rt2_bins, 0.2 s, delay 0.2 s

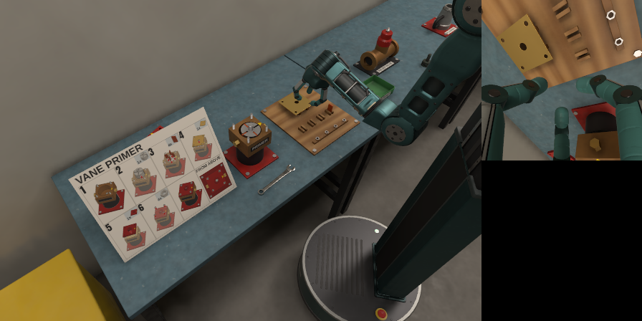R 357 -275 158, 18 -18 -97, 16 98 -15, 40, tips 0 -28 153, 25 14 153, -24 14 152. Base. Camera 395 659 950, 14 -60 -78, -98 -19 -2

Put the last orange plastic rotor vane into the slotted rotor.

0 105 104 120 137 136 103 186 128 128 128 128 128 128 128 128 128 128 128 128
